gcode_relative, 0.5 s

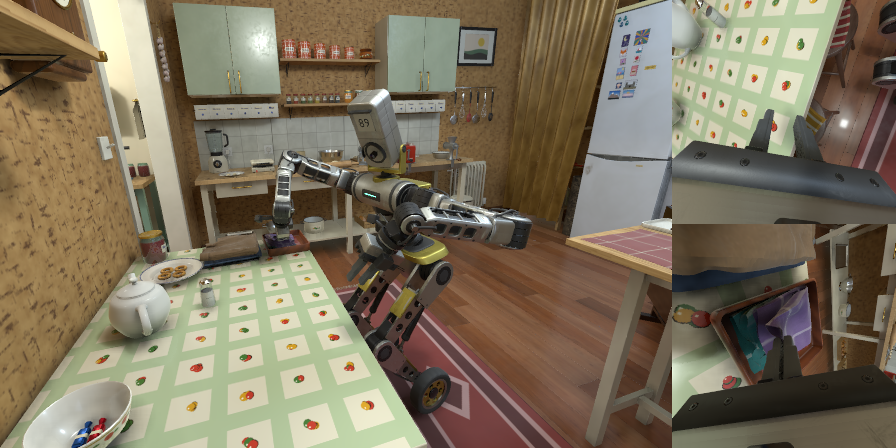R 409 -226 820, -15 -69 -71, -13 -70 70, 2. L 403 356 880, 42 -44 -80, -86 9 -50, 29. Base. Camera 796 983 1268, -45 -84 -31, -87 48 -4

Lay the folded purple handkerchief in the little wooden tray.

T1 G91 G1 X11.1 Y4.1 Z-20.3 A1.2 B-0.1 C-0.1 S0.0
